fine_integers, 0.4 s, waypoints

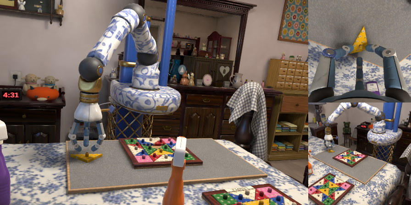R 508 -341 58, 0 0 -100, 100 -8 0, 35, tips 0 -26 147, 22 13 146, -22 13 147. Base. Camera 1337 -452 388, -91 37 -20, 35 93 10
50844,-34079,5808,23050,21253,-7,3528,0,-2555,14699,2216,1269,14638,-2248,1271,14683,0,0,0

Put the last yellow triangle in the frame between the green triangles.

51011,-33610,3739,23051,21251,-7,898,0,-1482,14612,964,525,14653,-940,603,14604,-2,-8,-2
